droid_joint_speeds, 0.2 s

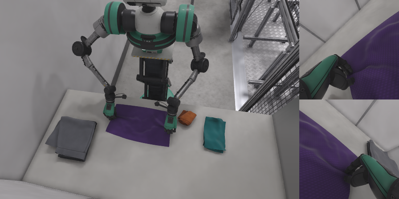R joints 39 55 -77 104 15 -52 76, 442 -209 856, 1 1 -100, 100 -5 1, 6, tips 15 33 126, 21 53 126, 4 55 126, -13 49 122, -28 53 109. L joints 6 25 -25 99 8 -59 29, 467 181 855, 0 0 -100, -100 3 0, 15, tips 15 -29 125, 21 -59 125, 4 -58 125, -12 -57 121, -27 -60 109. Torso joints 404. Base. Camera 855 219 1950, -47 -16 -87, -20 98 -8

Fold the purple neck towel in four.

[0.01, 0.00, 0.00, 0.00, 0.01, -0.01, -0.01, 1.00, 0.000, -0.014, -0.001, 0.000, -0.009, -0.004, 0.000, -0.016, 0.001, 0.000, 0.000, 0.000, -0.002, -0.008, 0.000, 0.00, 0.00, 0.00, 0.00, 0.00, 0.00, 0.00, 0.94, -0.004, -0.014, 0.000, 0.000, 0.017, 0.000, 0.000, 0.012, 0.000, 0.000, 0.012, 0.000, -0.001, 0.015, -0.001, 0.000, 0.000, 0.000, 0.00]
